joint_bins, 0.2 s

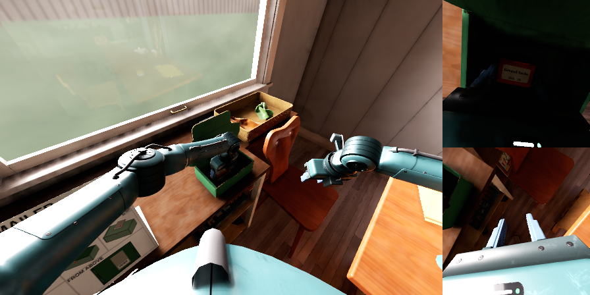R joints 63 77 -77 126 59 -71 59, 416 -323 182, 37 -4 -93, -10 -99 0, 43. L joints 70 -11 -99 36 67 -72 93, 572 -22 52, 20 15 -97, 61 -79 0, 80. Torso joints 459. Base. Camera 113 -4 613, 74 -3 -67, -4 -100 0

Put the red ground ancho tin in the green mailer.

128 128 128 128 128 128 128 99 133 133 130 139 128 122 132 186 128 128 128 128
